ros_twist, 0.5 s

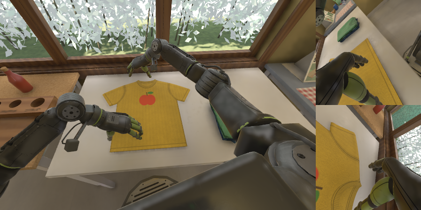R 683 -128 71, 22 -3 -98, 40 92 6, 96, tips 15 -12 123, 21 106 124, 4 106 125, -13 107 122, -28 104 102. L 329 27 76, 0 -2 -100, 26 96 -2, 96, tips 15 12 123, 21 -106 124, 4 -106 125, -13 -107 122, -28 -104 102. Base. Head -20 52. Camera 94 -26 546, 58 -21 -79, -34 -94 0

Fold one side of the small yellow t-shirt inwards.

right_twist: {linear: {x: 0.009, y: 0.098, z: -0.009}, angular: {x: -0.17, y: -0.10, z: 0.24}}
right_gripper: {position: 0.096}
right_thumb: {thumb_x: 0.000, thumb_y: 0.000, thumb_z: 0.000}
right_index: {index_x: 0.000, index_y: 0.000, index_z: 0.000}
right_middle: {middle_x: 0.000, middle_y: 0.000, middle_z: 0.000}
right_ring: {ring_x: 0.000, ring_y: 0.000, ring_z: 0.000}
right_little: {little_x: 0.000, little_y: 0.000, little_z: 0.000}
left_twist: {linear: {x: 0.000, y: 0.001, z: 0.000}, angular: {x: 0.00, y: 0.00, z: 0.00}}
left_gripper: {position: 0.096}
left_thumb: {thumb_x: 0.000, thumb_y: 0.000, thumb_z: 0.000}
left_index: {index_x: 0.000, index_y: 0.000, index_z: 0.000}
left_middle: {middle_x: 0.000, middle_y: 0.000, middle_z: 0.000}
left_ring: {ring_x: 0.000, ring_y: 0.000, ring_z: 0.000}
left_little: {little_x: 0.000, little_y: 0.000, little_z: 0.000}
cmd_vel: {linear: {x: 0.000, y: 0.000}, angular: {z: 0.000}}
head: {pan: 0.00, tilt: 0.00}
